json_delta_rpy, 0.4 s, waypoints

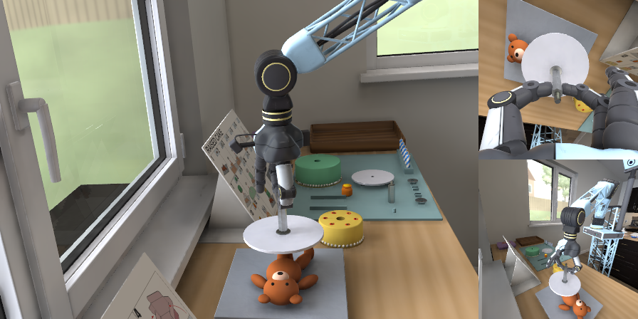R 700 552 968, 3 -3 -100, 61 -79 5, 12, tips 0 -21 158, 30 95 176, 0 14 160, -30 94 176. Camera 235 1447 1398, 51 -81 -31, -86 -51 -9

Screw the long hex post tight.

{"arm": {"position": {"x": -2.4, "y": 1.0, "z": -0.4}, "rotation": {"roll": -0.2, "pitch": 0.2, "yaw": -42.7}, "grip": 0.00, "thumb": {"thumb_x": 0.0, "thumb_y": 6.1, "thumb_z": -3.4}, "index": {"index_x": 0.0, "index_y": -0.1, "index_z": 0.1}, "middle": {"middle_x": 0.0, "middle_y": -10.7, "middle_z": -6.5}}}
